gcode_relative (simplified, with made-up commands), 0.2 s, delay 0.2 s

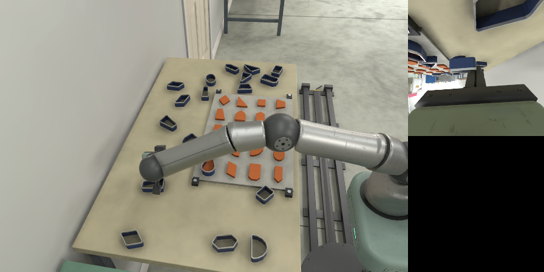R 765 -48 82, 13 -79 -60, 99 17 0, 1. Base. Camera 449 691 915, 17 -70 -69, -98 -18 -5

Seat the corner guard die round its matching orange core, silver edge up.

G91 G1 X-23.8 Y-12.3 Z-0.2 A0.0 B0.3 C-8.3 S0.4
